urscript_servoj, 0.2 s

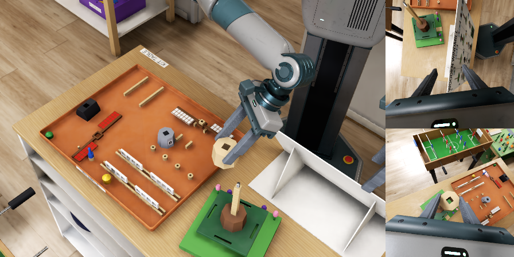R joints 112 17 -108 82 -96 96 -65, 741 -172 1153, 30 -42 -86, -82 -58 0, 58. L joints 96 36 -80 87 -77 94 137, 660 169 1131, -2 -22 -98, -99 12 0, 80. Torso joints 744. Base. Camera 1408 9 2042, -60 -24 -77, -38 93 1
servoj([1.9579, 0.3050, -1.8866, 1.4270, -1.6713, 1.6684, -1.1417]) # right
rq_move(140) # right
servoj([1.6771, 0.6222, -1.3952, 1.5179, -1.3452, 1.6480, 2.3907]) # left
rq_move(95) # left
set_torso([0.744])
set_base([0.000, 0.000, 0.0000])

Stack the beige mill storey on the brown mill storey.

servoj([1.9482, 0.2132, -1.8777, 1.3125, -1.6795, 1.6621, -1.2108]) # right
rq_move(160) # right
